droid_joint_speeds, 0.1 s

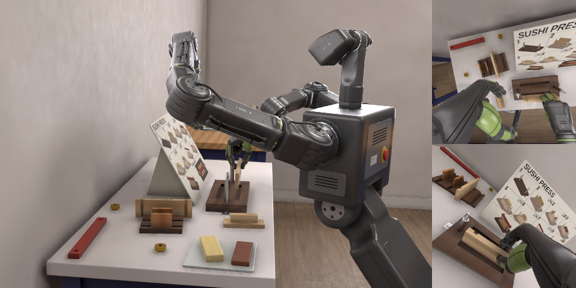R joints 103 35 -96 128 -116 69 -112, 408 -31 120, 3 -2 -100, 86 51 1, 7, tips 15 34 124, 24 56 126, 6 56 125, -10 42 56, -22 42 51. L joints 118 44 -84 90 124 -108 116, 408 149 315, -38 -67 -64, -33 -55 77, 75, tips 15 -2 124, 24 -92 125, 6 -92 125, -10 -40 66, -22 -39 59. Torso joints 381. Base. Camera -461 1305 528, 57 -79 -21, -81 -59 2

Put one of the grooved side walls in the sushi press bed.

[-0.16, -0.04, -0.14, 0.03, -0.31, 0.02, 0.16, 1.00, 0.000, 0.000, 0.000, 0.000, 0.000, 0.000, 0.000, 0.000, 0.000, 0.000, 0.000, 0.000, 0.000, 0.000, 0.000, 0.00, 0.01, 0.00, 0.03, 0.00, 0.01, 0.01, 0.22, 0.000, 0.000, 0.000, 0.000, 0.000, 0.000, 0.000, 0.000, 0.000, 0.000, 0.000, 0.000, 0.000, 0.000, 0.000, 0.000, 0.000, 0.000, 0.00]
